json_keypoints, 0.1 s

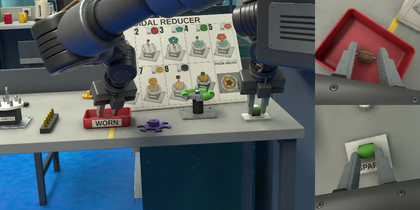R 462 -179 880, 39 -26 -88, -55 -84 0, 24. L 710 141 883, 65 -12 -75, -19 -98 0, 33. Base. Camera -414 754 1236, 79 -55 -26, -58 -81 -4
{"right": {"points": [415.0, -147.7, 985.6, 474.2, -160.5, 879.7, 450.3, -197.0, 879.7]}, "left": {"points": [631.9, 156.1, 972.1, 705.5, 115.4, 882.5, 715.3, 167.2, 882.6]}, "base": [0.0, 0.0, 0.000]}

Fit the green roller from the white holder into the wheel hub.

{"right": {"points": [416.8, -147.9, 1005.8, 474.2, -162.3, 899.6, 452.7, -194.5, 899.4]}, "left": {"points": [631.2, 155.8, 991.9, 704.7, 115.2, 902.3, 714.5, 167.0, 902.3]}}
